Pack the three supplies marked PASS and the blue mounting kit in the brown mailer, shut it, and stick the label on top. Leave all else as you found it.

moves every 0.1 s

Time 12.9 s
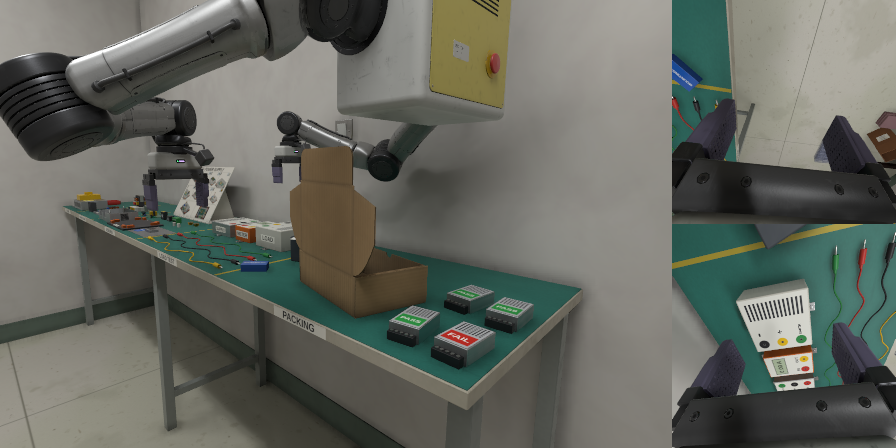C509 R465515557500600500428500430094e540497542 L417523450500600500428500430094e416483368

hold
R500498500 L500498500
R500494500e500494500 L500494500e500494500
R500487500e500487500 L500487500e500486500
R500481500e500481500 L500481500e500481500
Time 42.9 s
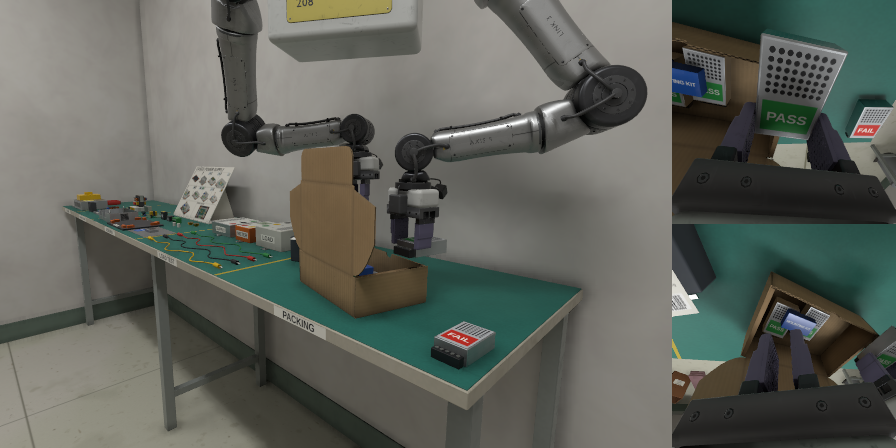C509 R515524489503599491593493465017e436480519 L537541437500600500553500415055e614475421

R461480499495473502500e454497487 L458506509500503500500
R454481495495473502500e448494484 L467510506500502500500
R453482493495473502500e446490482 L480512504501502500500
R453483492495473502500e446485481 L490510502
R454483492495474502500e447481481 L497506500
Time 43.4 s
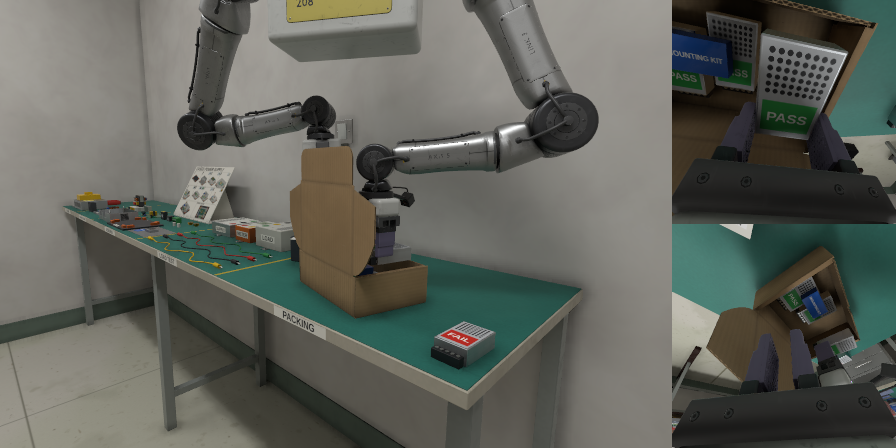C509 R494514487506599484599495511017e408475510 L521545440500600500549500413055e600483423

R456485493495476502500e449477482
R465494493496480502500e459478483
R476503493497485502500
R487509495498492501500
R495511497499497500500
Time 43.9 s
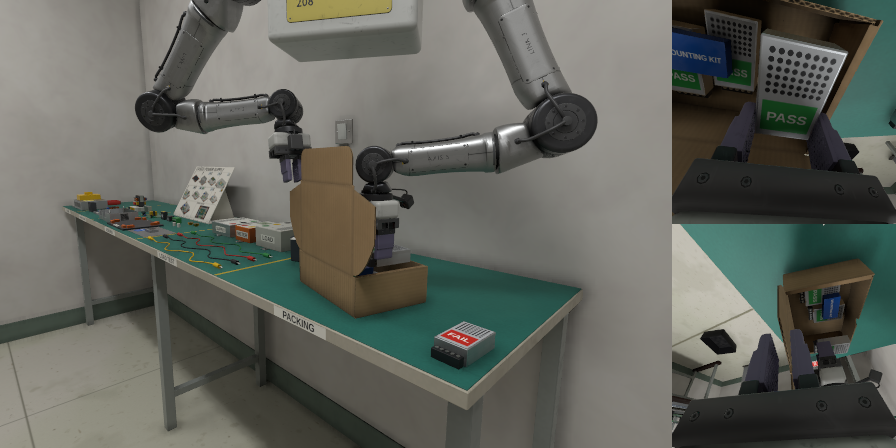C509 R475511483510597480588501548017e389465502 L521546440500600500549500413055e599483423

R499508498500499500500
hold
hold
hold
hold
L500514501
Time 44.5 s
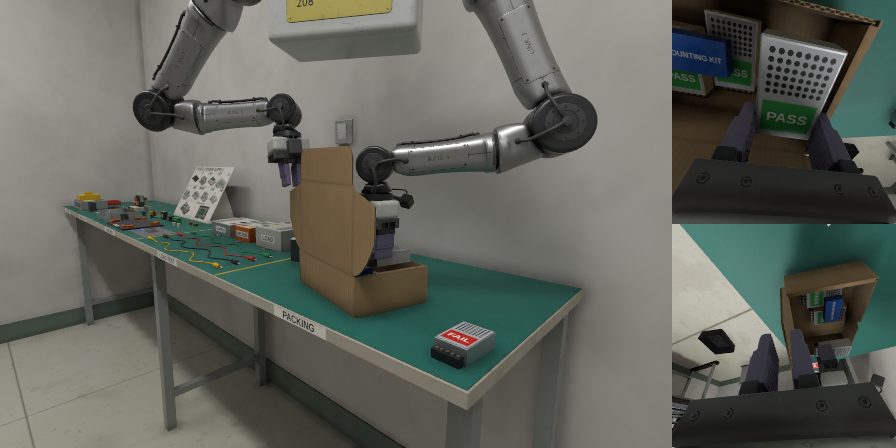C509 R474513483510597480587501549017e388465501 L521546440500600500549500413055e599483423

L500529501
R500500500 L500538501
L500540500
L500531500
L501518501500500500510
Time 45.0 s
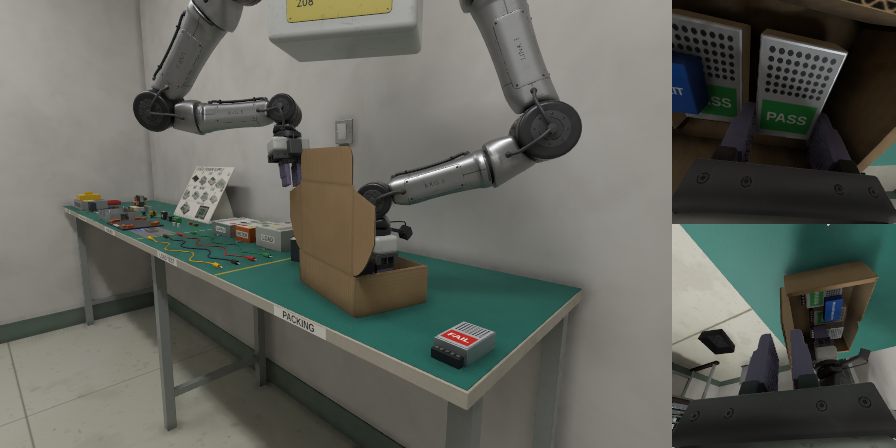C509 R474513483510597480587501549017e388465501 L521564440500600500549500413055e595486426

L501507500500500500505
hold
hold
hold
hold
L500498500
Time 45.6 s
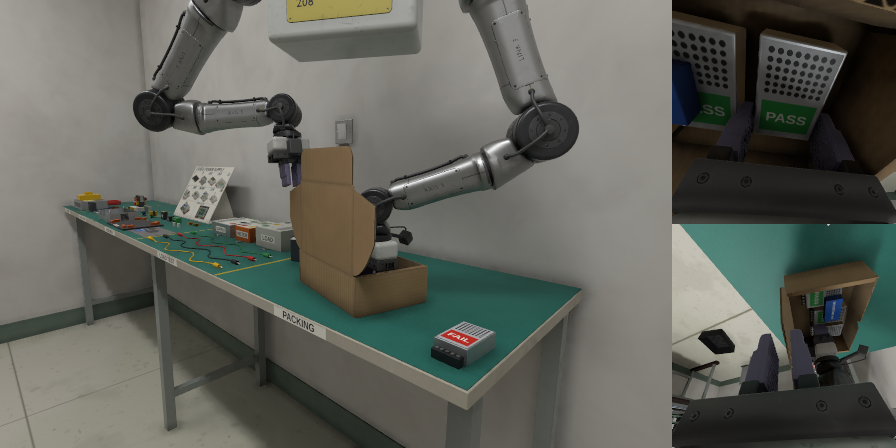C509 R474513483510597480587501549017e388465501 L521567440500600500549500413060e594486426

L500488500
L500476500e507496494
L502463500500502500500e512494491
L506454499500504500460e517491490
L515454500501510501460e522487487
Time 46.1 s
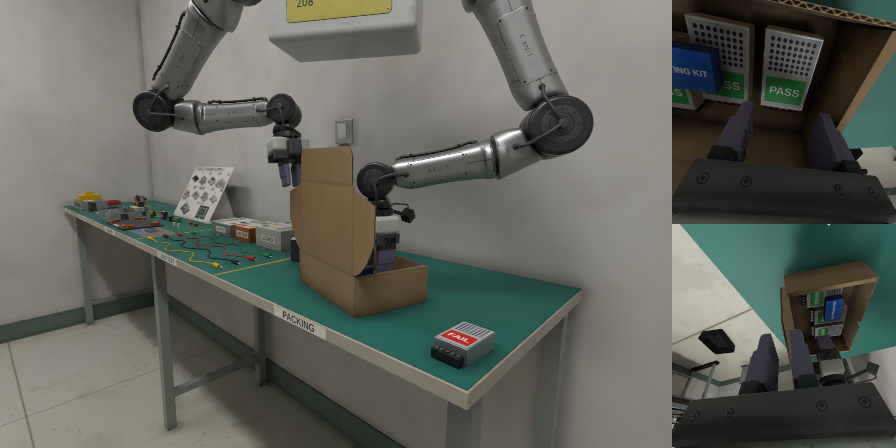C509 R474513483510597480587501549017e388465501 L522551440499600500546501411060e599484423

L523459500502516501460e527482482
L532464498502522502500
L536468498502527503500
L534471496503529503464
L526473492503529503500
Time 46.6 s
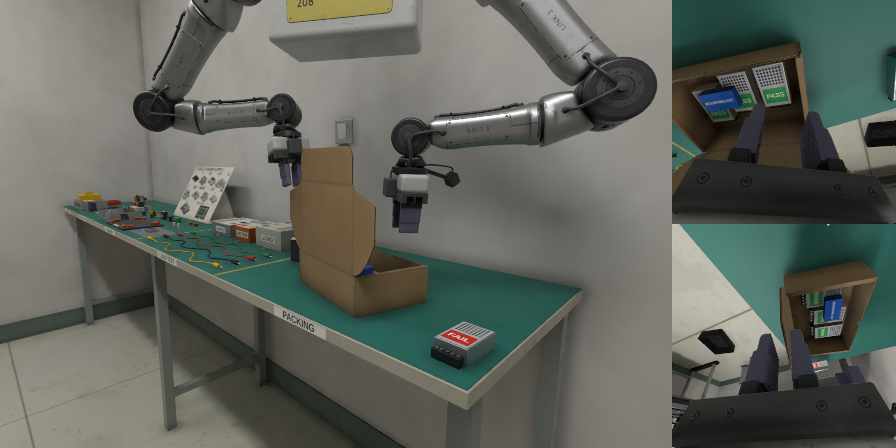C509 R475513483511597480587501549017e388465501 L538532439496600505506505400035e616470412

L512475486502529503500
L498476481502529504500
L483478474502528505500
L474480470501528505500e479492461
L469480468501528506500
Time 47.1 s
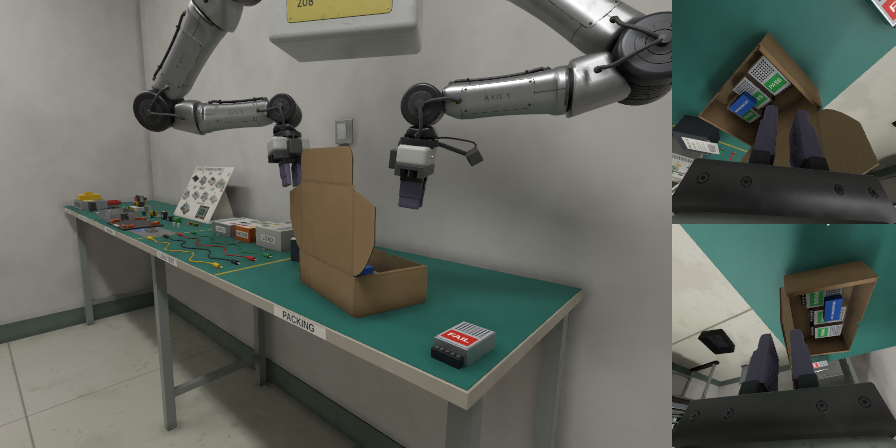C509 R474513483510597480587501549017e388465501 L535519428492599511453506412017e615461395

L468480467501528506500
L468481468501528505500
L468483469501527505500
L473491475501522505500
L480501483501517504500
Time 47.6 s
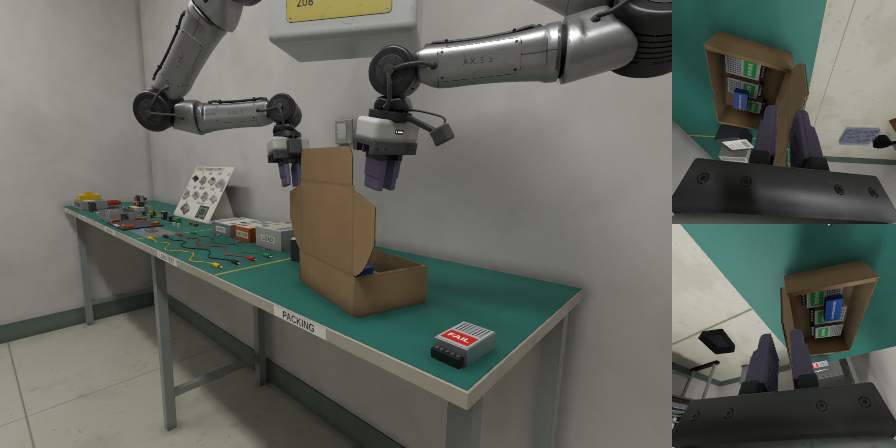C509 R474513482510597480587501549017e388465501 L519510411489598518416501446017e600455376

L488509493501510502500
L494511499500504501500
L499508501500501500500
hold
hold
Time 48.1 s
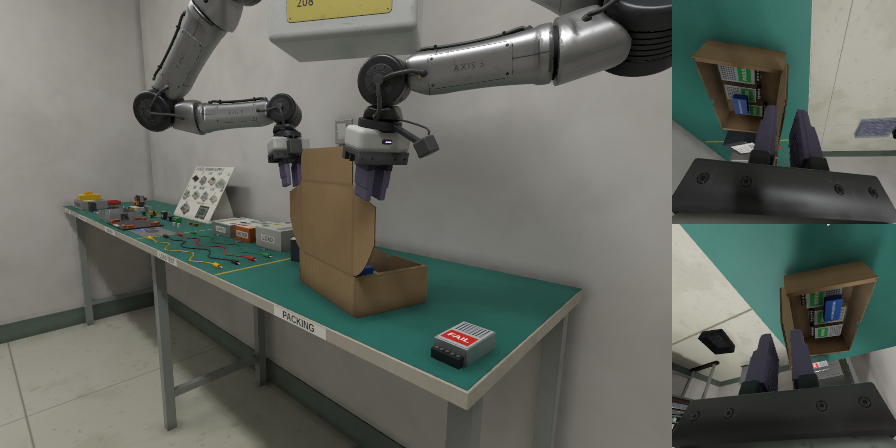C509 R474513483510597480587501549017e388465501 L515514409489597520411500454017e597456375

hold
R501507499 L499507502
R502513498 L498513503500499500500
R502516497 L499515503
R502514497500500500483 L499514502500499500483
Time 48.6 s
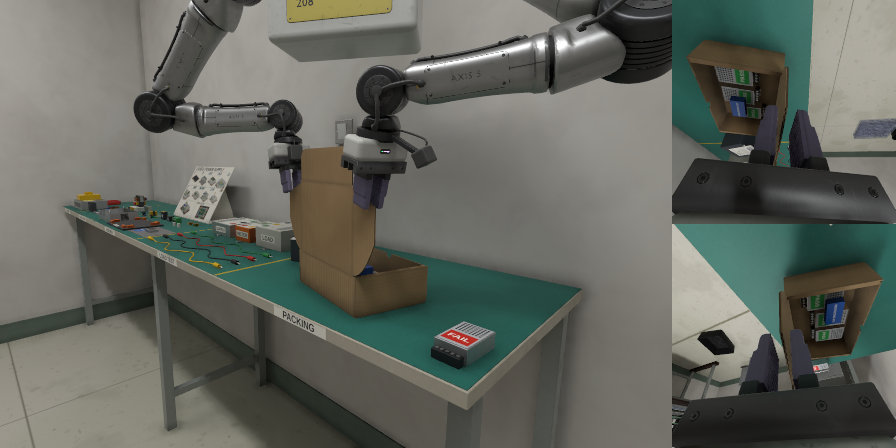C509 R475518482510597480587501549017e389467500 L515518410489597520412500453017e596458376

R501509498 L499509502
R500503500
hold
hold
hold
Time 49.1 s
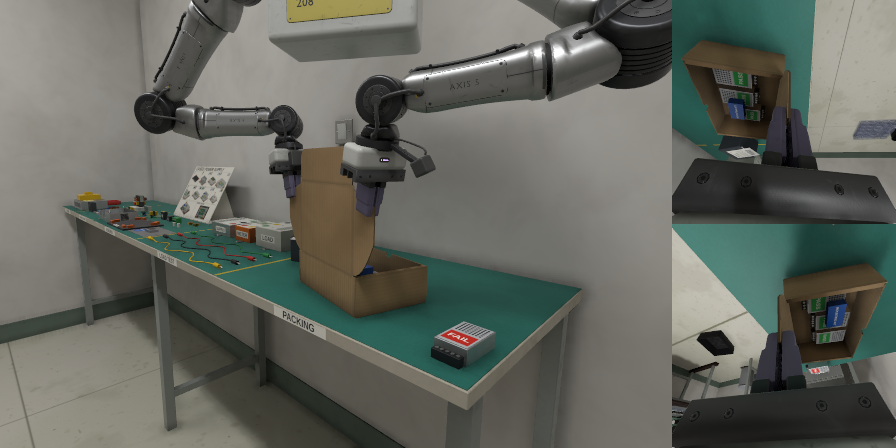C509 R475520481510597480587501549003e390467500 L515520411489597520412500453002e596459377

R500500500500501500500 L501500500500499500500
R501500501500505500500 L502500501500494500500
R503500502500510500500 L505500502500488500500
R507500503500519500500e513506511 L507500505500480500500
R510500503500527500500e520509516 L509500507500473500500
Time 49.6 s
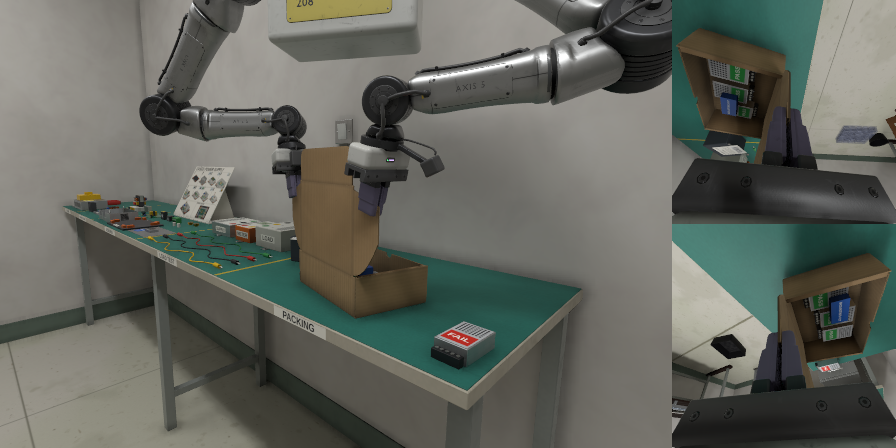C509 R476520482508597479592501539002e393468503 L516520411486597518419499442002e600460381

R513500502500534500500e527510521 L509500510500467500500
R515500501500538500500e532510524 L509500512500462500500
R516500499500540500500e537510524 L507501515500460501500
R517500497499541501500e541509524 L506501517500459501500
R517501495498541502500e544508522 L505501518500459503500
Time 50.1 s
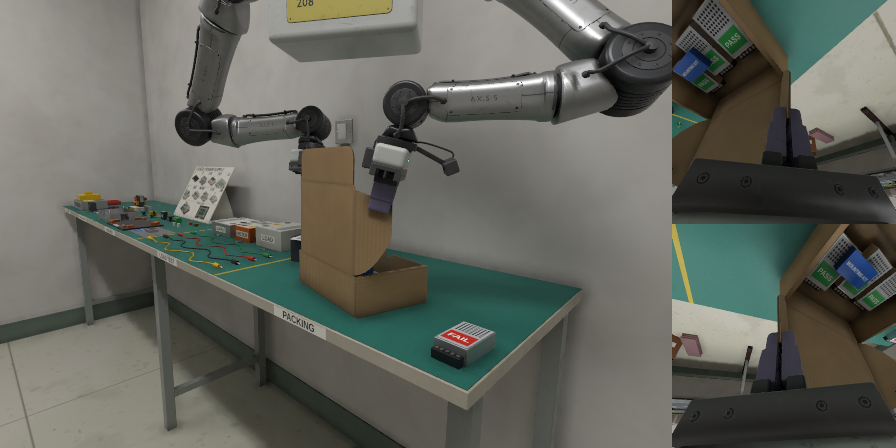C509 R485520482491597478594501465002e411474516 L521520418476597503481499402002e611467398

R518502494496541503500e547507520 L504502519499459505500
R518504494494538505500e550505520 L505504520499462508500
R519505496492534507500e556497526 L506506519498466511513
R518507498490528509500e558489529 L508508517498472513500
R517509501489520511500e556486525 L509510515496480515500
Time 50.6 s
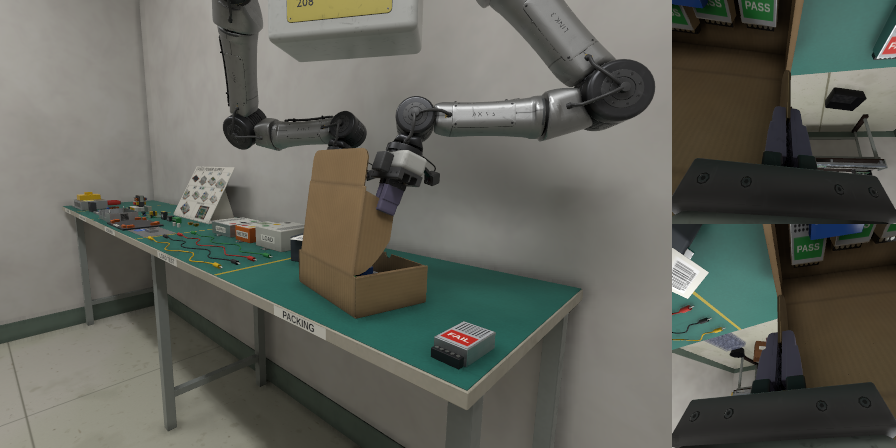C509 R495523480466592480551500414002e440474529 L524523428465592481547499412004e620470422

R517512504489512514500e549489516 L512513513494488517500
R516515507489507516500e541496503 L514515512493493519500
R515516507490503516500e536498498 L514515510492497519500
R512516507492501514500e533497497 L512515509492500517500
R509513506494499511500e525498496 L509513508493502513500
